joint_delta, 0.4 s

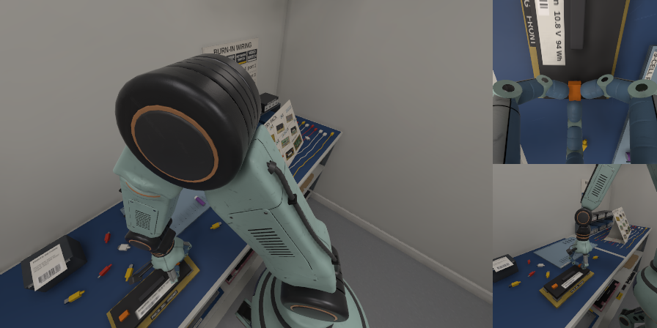R joints -28 18 131 -3 23 59, 307 185 52, 1 5 -100, 88 -48 -1, 15, tips 0 -16 132, 14 7 132, -12 7 132. Torso joints 286. Base. Camera 26 149 680, 47 -53 -70, -75 -66 0

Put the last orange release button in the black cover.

R497510493485505525485t500503499i498497498m501498499 B500500500
